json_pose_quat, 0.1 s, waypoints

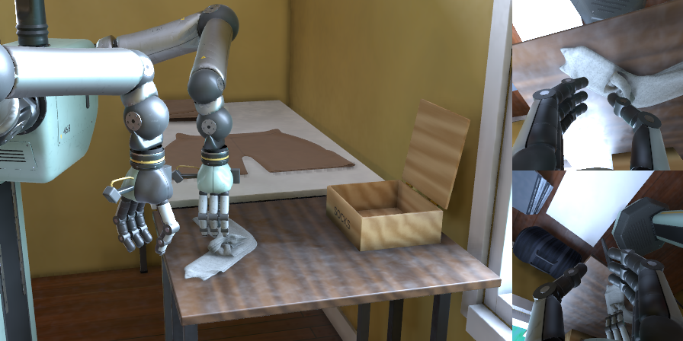R 377 -290 174, -3 1 -100, -91 42 3, 31, tips 0 -25 145, 23 24 147, 0 24 146, -23 24 146. L 444 -6 94, 0 -1 -100, -8 100 -1, 30, tips 0 24 145, 23 -23 147, 0 -23 147, -23 -23 147. Base. Camera 722 -1385 677, -13 94 -31, 99 14 0
{"right": {"position": [0.377, -0.290, 0.174], "rotation": [0.009, 0.538, -0.843, -0.013], "gripper": 0.031, "thumb": [0.000, -0.025, 0.145], "index": [0.023, 0.024, 0.147], "middle": [0.000, 0.024, 0.146], "ring": [-0.023, 0.024, 0.146]}, "left": {"position": [0.444, -0.006, 0.094], "rotation": [0.001, -0.040, 0.999, -0.003], "gripper": 0.030, "thumb": [0.000, 0.024, 0.145], "index": [0.023, -0.023, 0.147], "middle": [0.000, -0.023, 0.147], "ring": [-0.023, -0.023, 0.147]}, "base": [0.000, 0.000, 0.000]}

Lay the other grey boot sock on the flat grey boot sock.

{"right": {"position": [0.377, -0.289, 0.174], "rotation": [0.009, 0.542, -0.840, -0.012], "gripper": 0.032, "thumb": [0.000, -0.026, 0.145], "index": [0.023, 0.024, 0.146]}, "left": {"position": [0.426, -0.060, 0.095], "rotation": [0.000, 0.182, 0.983, -0.003], "thumb": [0.000, 0.025, 0.145]}}
